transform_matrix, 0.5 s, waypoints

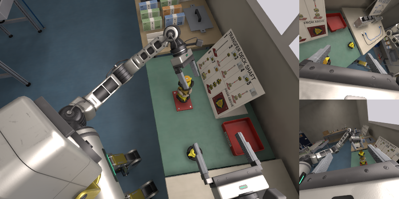R 408 -126 505, 29 96 -7, 96 -29 -6, 110. L 551 145 336, 2 -74 -67, -83 -39 41, 110. Base. Camera 237 -134 958, 16 42 -89, 86 -50 -8
right matrix: 0.073 0.955 0.286 0.408 0.051 -0.290 0.956 -0.126 0.996 -0.055 -0.070 0.505; gripper: 0.110
left matrix: 0.564 -0.826 0.016 0.551 -0.550 -0.390 -0.738 0.145 0.616 0.407 -0.674 0.336; gripper: 0.110
base: 0.000 0.000 0.000

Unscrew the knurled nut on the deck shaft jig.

right matrix: 0.072 0.956 0.286 0.408 0.051 -0.290 0.956 -0.126 0.996 -0.055 -0.069 0.505
left matrix: 0.593 -0.803 -0.053 0.565 -0.738 -0.516 -0.434 0.138 0.321 0.297 -0.899 0.320
